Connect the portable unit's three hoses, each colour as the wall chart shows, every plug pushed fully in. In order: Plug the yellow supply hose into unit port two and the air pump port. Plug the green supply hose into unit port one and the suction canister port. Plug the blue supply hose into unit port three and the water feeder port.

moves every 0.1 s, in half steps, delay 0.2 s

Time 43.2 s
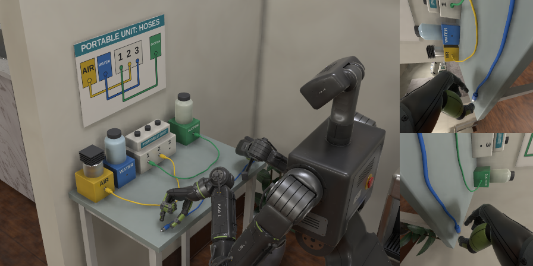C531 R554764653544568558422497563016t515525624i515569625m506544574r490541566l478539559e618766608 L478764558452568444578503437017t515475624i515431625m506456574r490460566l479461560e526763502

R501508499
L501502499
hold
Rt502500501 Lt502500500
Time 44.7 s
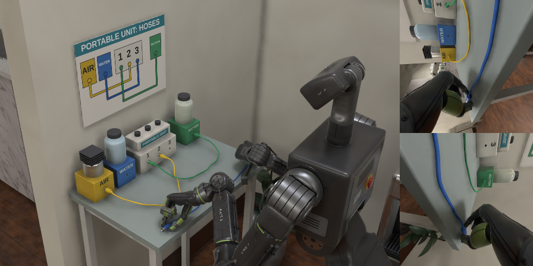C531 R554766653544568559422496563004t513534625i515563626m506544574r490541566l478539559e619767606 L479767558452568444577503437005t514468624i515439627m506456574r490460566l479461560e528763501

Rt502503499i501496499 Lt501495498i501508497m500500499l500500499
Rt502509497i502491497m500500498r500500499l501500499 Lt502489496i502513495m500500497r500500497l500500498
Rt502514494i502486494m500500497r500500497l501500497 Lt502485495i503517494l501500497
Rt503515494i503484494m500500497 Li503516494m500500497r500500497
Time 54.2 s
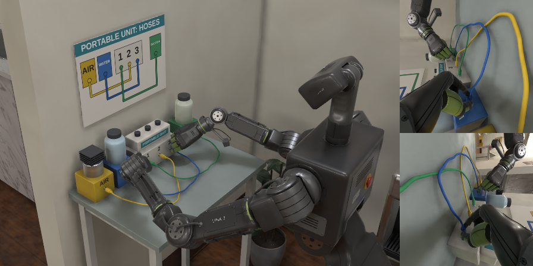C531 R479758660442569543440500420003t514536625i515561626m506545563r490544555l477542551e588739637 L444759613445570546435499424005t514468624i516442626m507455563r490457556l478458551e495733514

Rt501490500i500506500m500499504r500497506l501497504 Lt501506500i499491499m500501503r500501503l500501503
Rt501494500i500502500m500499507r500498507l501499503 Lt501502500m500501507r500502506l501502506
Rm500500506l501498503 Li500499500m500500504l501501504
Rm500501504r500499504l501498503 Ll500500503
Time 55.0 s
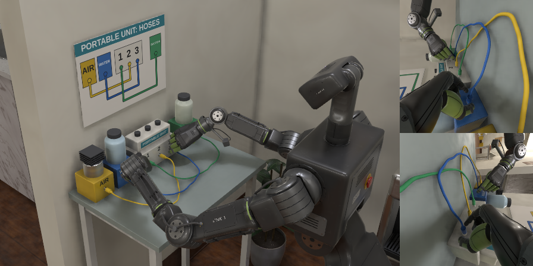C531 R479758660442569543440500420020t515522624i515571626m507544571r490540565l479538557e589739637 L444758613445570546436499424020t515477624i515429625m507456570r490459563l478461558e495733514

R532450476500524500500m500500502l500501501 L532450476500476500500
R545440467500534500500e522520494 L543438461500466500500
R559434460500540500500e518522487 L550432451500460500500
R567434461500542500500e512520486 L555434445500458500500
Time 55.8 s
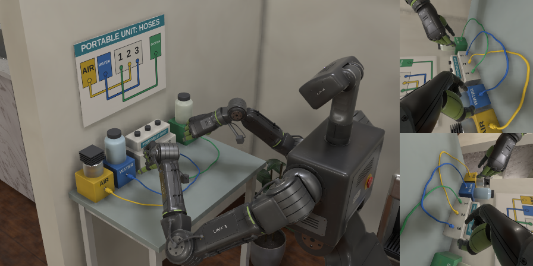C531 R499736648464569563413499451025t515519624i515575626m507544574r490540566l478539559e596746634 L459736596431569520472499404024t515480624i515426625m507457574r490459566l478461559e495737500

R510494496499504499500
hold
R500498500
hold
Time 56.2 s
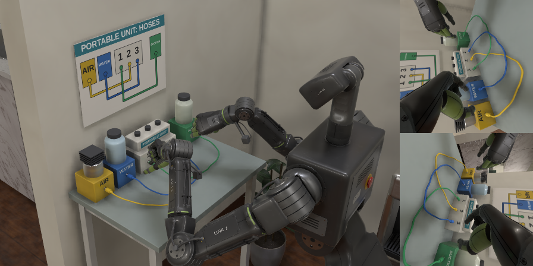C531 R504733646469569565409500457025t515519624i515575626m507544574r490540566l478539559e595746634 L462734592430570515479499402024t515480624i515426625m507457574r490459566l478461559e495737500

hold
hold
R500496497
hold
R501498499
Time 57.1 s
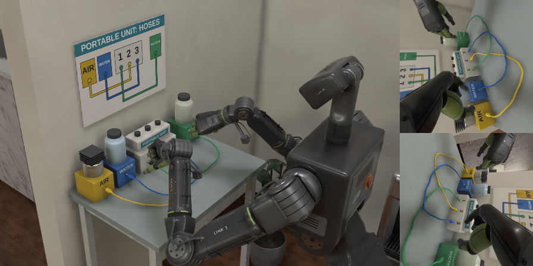C531 R504733646469569565410500457025t515519624i515575626m507544574r490540566l478539559e595746634 L462734592430570515479499402024t515480624i515426625m507457574r490459566l478461559e495737500

hold
hold
hold
hold
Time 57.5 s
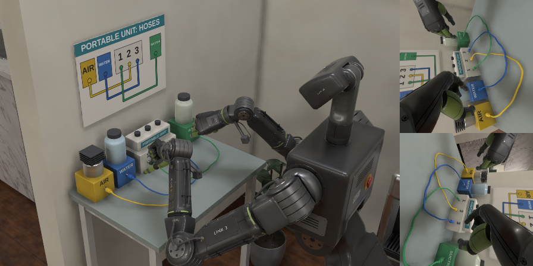C531 R504733646469569565410500457025t515519624i515575626m507544574r490540566l478539559e595746634 L462734592430570515479499402024t515480624i515426625m507457574r490459566l478461559e495737500

done
